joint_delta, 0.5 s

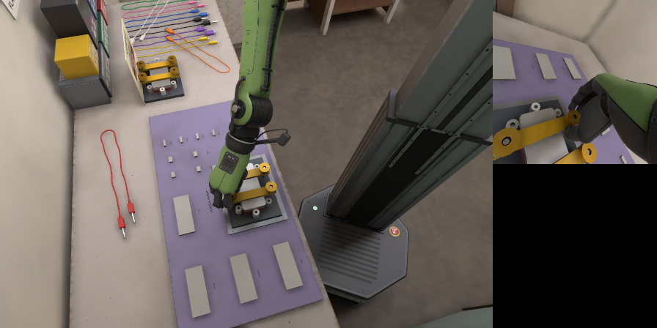R joints -46 56 98 -18 66, 267 -455 70, 3 -1 -100, 97 -23 3, 27, tips 15 25 124, 24 67 125, 6 67 125, -10 41 66. Torso joints 921. Base. Camera 542 -332 728, -49 -15 -86, -31 95 1

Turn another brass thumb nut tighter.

R500500500500500489t501508499i499493499m500493499r500500500 B500500500
